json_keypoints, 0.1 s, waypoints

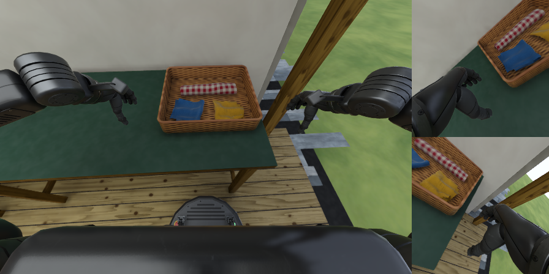R 402 -312 960, 0 0 -100, 100 1 0, 87, tips 15 -4 125, 21 98 126, 4 98 126, -12 98 122, -28 98 106. L 420 262 979, 1 0 -100, -100 0 -1, 77, tips 15 -1 124, 21 -92 125, 4 -93 126, -13 -93 122, -27 -91 108. Base. Head 0 54. Camera 96 0 1332, 52 0 -85, 0 -100 0
{"right": {"points": [403.0, -312.1, 1080.5, 349.2, -312.5, 960.7, 455.7, -311.5, 960.2], "thumb": [15.0, -3.8, 124.8], "index": [21.4, 97.7, 125.6], "middle": [4.3, 97.8, 125.6], "ring": [-12.2, 98.0, 121.8], "little": [-27.7, 97.7, 105.8]}, "left": {"points": [418.5, 262.2, 1098.6, 371.3, 262.0, 978.2, 467.9, 262.3, 979.1], "thumb": [14.5, -0.8, 124.0], "index": [20.9, -92.2, 125.4], "middle": [3.6, -92.5, 125.5], "ring": [-12.9, -93.0, 121.9], "little": [-27.1, -91.1, 108.5]}, "base": [0.0, 0.0, 0.000], "head": [-0.001, 0.949]}

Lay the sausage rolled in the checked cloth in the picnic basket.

{"right": {"points": [403.6, -312.2, 1080.2, 349.7, -312.7, 960.5, 456.2, -311.8, 960.0], "thumb": [15.3, -3.5, 124.9], "index": [21.3, 97.6, 125.7], "middle": [4.3, 97.7, 125.6], "ring": [-12.2, 98.1, 121.7], "little": [-27.3, 97.9, 105.5]}, "left": {"points": [417.7, 263.7, 1098.5, 369.5, 263.7, 978.4, 466.6, 264.0, 978.7], "thumb": [14.6, -0.7, 123.9], "index": [20.9, -92.8, 125.8], "middle": [3.7, -92.9, 125.3], "ring": [-12.9, -93.2, 121.9], "little": [-28.0, -94.5, 107.7]}, "base": [0.2, 0.3, -0.001], "head": [0.002, 0.937]}
